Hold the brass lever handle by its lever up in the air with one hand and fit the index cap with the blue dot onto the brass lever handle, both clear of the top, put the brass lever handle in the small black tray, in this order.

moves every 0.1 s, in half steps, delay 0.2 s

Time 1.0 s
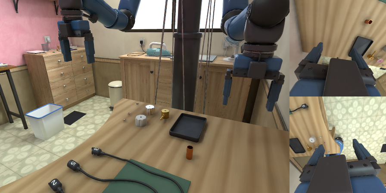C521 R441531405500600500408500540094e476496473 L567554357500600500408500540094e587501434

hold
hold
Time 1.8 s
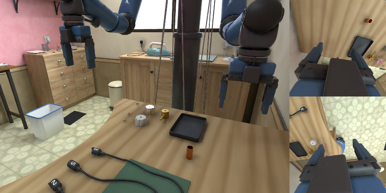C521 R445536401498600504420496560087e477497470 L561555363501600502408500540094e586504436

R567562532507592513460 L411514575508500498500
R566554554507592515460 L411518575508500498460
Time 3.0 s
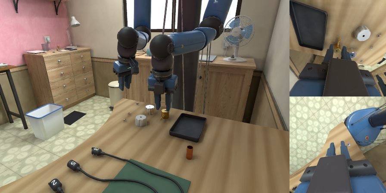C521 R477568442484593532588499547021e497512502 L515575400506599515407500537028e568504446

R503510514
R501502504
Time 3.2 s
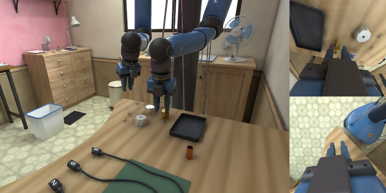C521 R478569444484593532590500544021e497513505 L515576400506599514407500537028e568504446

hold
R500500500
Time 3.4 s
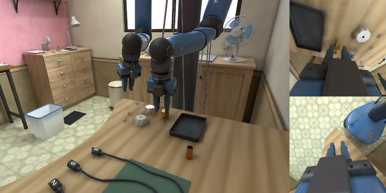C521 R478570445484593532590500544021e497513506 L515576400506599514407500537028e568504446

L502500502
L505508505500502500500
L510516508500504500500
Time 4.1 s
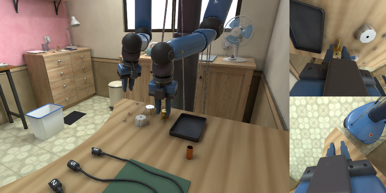C521 R478570445484593532590500544021e497513506 L517582401506599515408500539028e569504447

L500524500
L500512500
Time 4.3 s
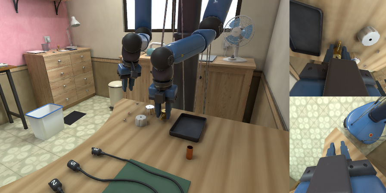C521 R478570445484593532590500544021e497513506 L516585401506599515408500539028e568504446

L500504500
hold
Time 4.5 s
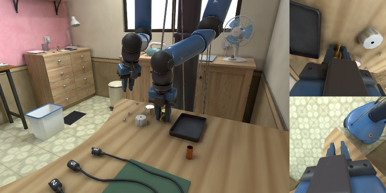C521 R478570445484593532590500544021e497513505 L516586401506599514408500539028e568503446

hold
L500500500500500500472
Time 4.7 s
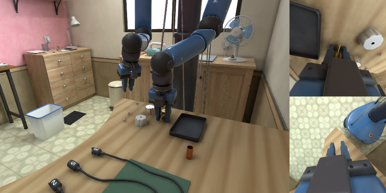C521 R478570445484593532590500544021e497513505 L516586401506599514408500539028e567503446

hold
hold
hold
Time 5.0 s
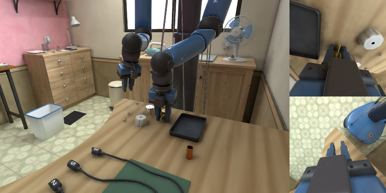C521 R478570445484593532590500544021e497513506 L517586401506599514408500539014e567503446

hold
hold
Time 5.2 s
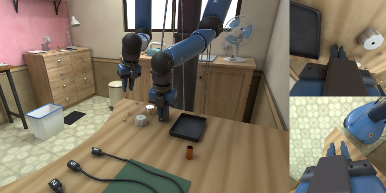C521 R478570445484593532590500544021e497513506 L517586401506599514408500539008e567503446

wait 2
R518502497500498500500 L502478500
R537508491500496500500 L503456495500498500500
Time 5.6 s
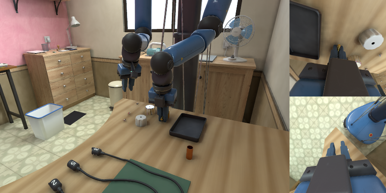C521 R478570445484593532590500544021e497513506 L517586401506599514408500539008e567503446

R545520489500496500500 L511436484500482500500
R545530489500496500500 L517424474500464500500
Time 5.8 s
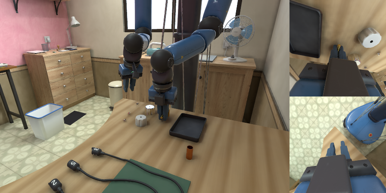C521 R482571444484593532589500545021e498513505 L517582401506599514408500539008e569504447

R531530494500496500500 L525424462500452500500
R514524497 L530432453500448498500
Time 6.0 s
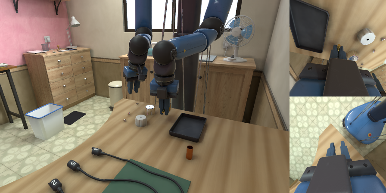C521 R486574443483593532588500547021e499513504 L518573398503599514403499526008e571505447

R502514500 L531446451502450498500
R500504500 L530456453502456500500
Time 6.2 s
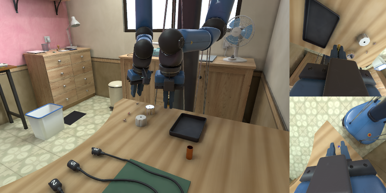C521 R488577442483593532588500548021e499513503 L523564391500599515400500502008e573505445

L523470463500468500500
L516482477500480500500
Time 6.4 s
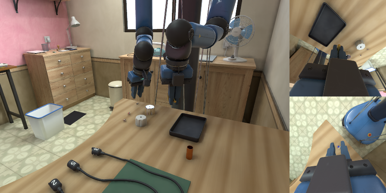C521 R488577442483593531588500548021e499513503 L526560386498599515401500486008e574504443

L508492488
L503496495500498500500
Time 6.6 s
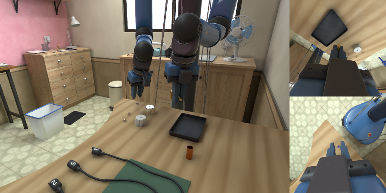C521 R488577442483593531588500548021e499513503 L527559384497599515402500480008e574504441

hold
hold
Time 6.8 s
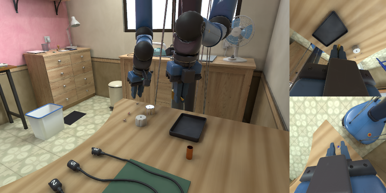C521 R488577442483593531588500548021e499513503 L527559384497599515402500480008e574504441

R500516500500502500500
R500532500500506500500 L500500502
R498532500500506500500
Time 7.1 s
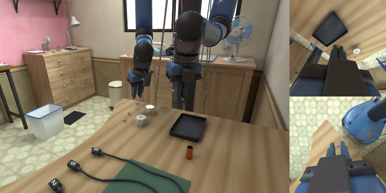C521 R488579442483593531588500547021e499513503 L527559384497599515402500480008e574504441

R498526500
R500516500
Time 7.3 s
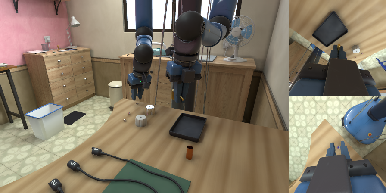C521 R488582442484593532589500545021e499512502 L527559384497599515402500480008e575504441

R500508500
hold
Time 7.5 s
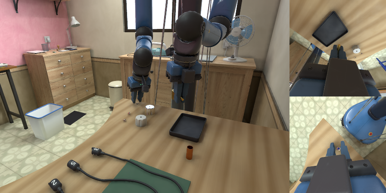C521 R488585443484593532589500545021e499512502 L527559384497599515402500480008e575504441

R500500500
L500498500
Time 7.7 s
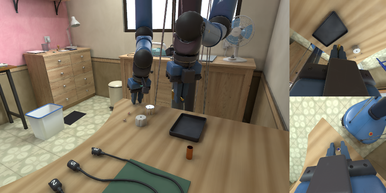C521 R488585442484593532589500545021e499512502 L527559384497599515402500480008e575504441

hold
R500500500500500500497
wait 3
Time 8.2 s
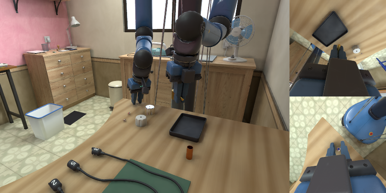C521 R488585442484593532589500545021e499512501 L527559384497599515402500480008e575504441

hold
R500500500500500500497
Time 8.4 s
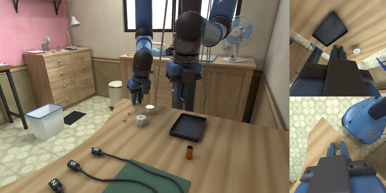C521 R488585442484593532589500545018e499512501 L527559384497599515402500480008e574504441

hold
R500498500500500500497
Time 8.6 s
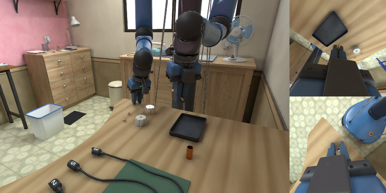C521 R488585442484593532589500545015e499512501 L527559384497599515402500480008e575504441

hold
R500500502
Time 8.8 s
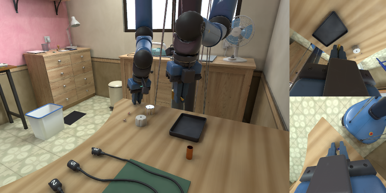C521 R488585442484593532589500545014e499512501 L527559384497599515402500480008e575504441

hold
hold
hold
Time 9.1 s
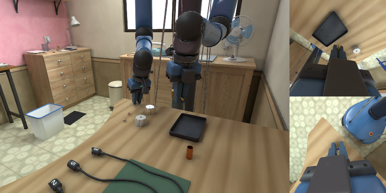C521 R488585442484593532589500545014e499512502 L527559384497599515402500480008e575504441

R502484500
R502468498500498498500
R505456493497486493500
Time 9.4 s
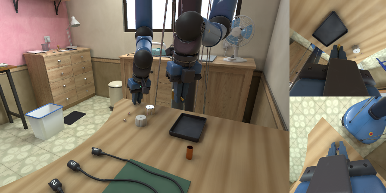C521 R488585442484593532589500545013e499512502 L527559384497599515402500480008e575504441

R508448490491472487500
R513444485486452478500
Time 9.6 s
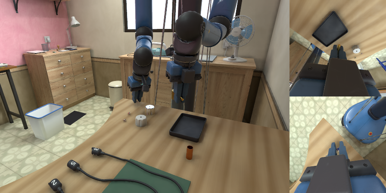C521 R489579441485594530587498549013e499513503 L527559384497599515402500480008e575504441

R519446482481434473500
R522450477477426474500
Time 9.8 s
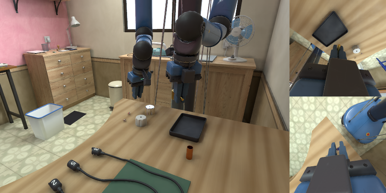C521 R490575440486596525581496558013e499513507 L527559384497599515402500480008e574504441

R525452471473424477500
R526456466470424481500
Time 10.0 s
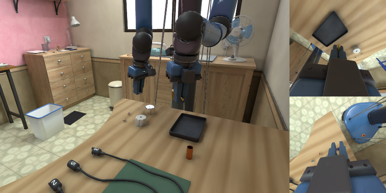C521 R492568437493599511556495582013e499514511 L527559384497599515402500480008e574504441

R528460466469422486500
R530464464466422492500
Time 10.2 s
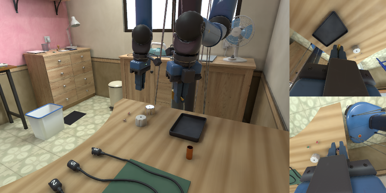C521 R494564435497600501537500593013e499514514 L527559384497599515402500480008e574504441

R531466461463424497500
R533468461462426501500
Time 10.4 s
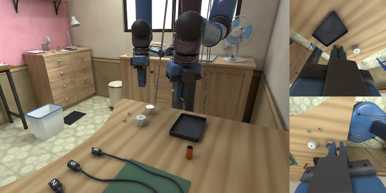C521 R498559430504599486501514599013e499514517 L527559384497599515402500480008e574504441

R535472461460426506500
R534474457457428510500
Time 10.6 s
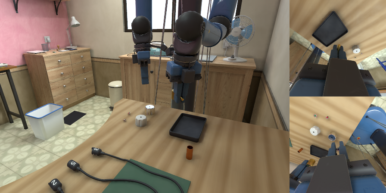C521 R502555425510596474474528592013e499514519 L527559384497599515402500480008e574504441

R534476457456430513500
R534478457452432517500
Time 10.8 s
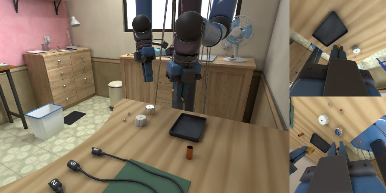C521 R506552421515591462449540576013e499514521 L527559384497599515402500480008e574504441

R536480454449436522500
R536484454448438528500
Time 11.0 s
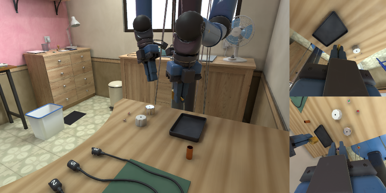C521 R510550416521585451429548552013e499514523 L527559384497599515402500480008e575504441

R534486455447442531500
R534488453445446533500
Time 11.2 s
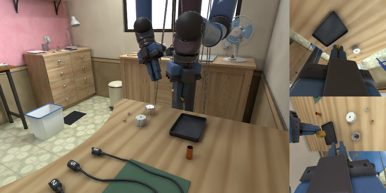C521 R514548411525577441415547524013e499514524 L527559384497599515402500480008e575504441

R535490450444448537500
R535494450443452542500
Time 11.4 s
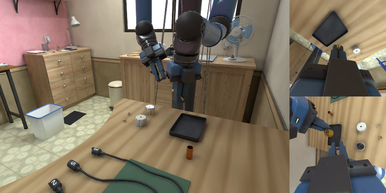C521 R516547407529570434409541504013e499514525 L527559384497599515402500480008e574504441

R531496451445458541500
R528500454457472531500
